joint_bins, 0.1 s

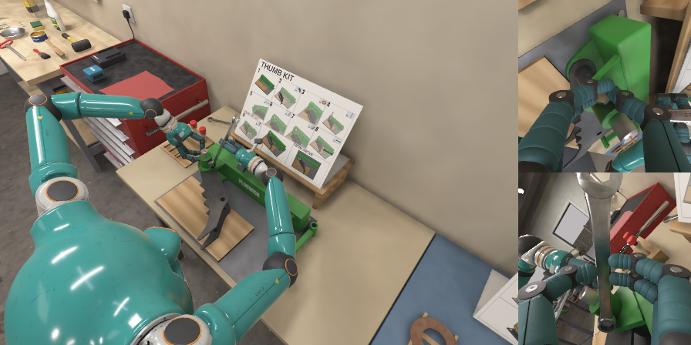R joints 71 16 -43 65 130 -40 64, 541 207 183, 3 100 1, 65 -1 -76, 11, tips 0 -16 130, 12 12 132, -12 12 131. L joints 83 96 -74 116 -71 48 7, 472 272 128, 34 -43 -84, 79 -36 50, 0, tips 0 11 145, 12 3 143, -12 -15 146. Torso joints 473. Base. Camera 60 -404 900, 48 44 -75, 68 -73 0

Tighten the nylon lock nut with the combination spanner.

128 128 128 128 128 128 128 0 128 128 128 128 128 128 128 128 128 128 128 128 128 128 128 128 0 128 131 129 128 126 128 128 124 129 128 128 128 128
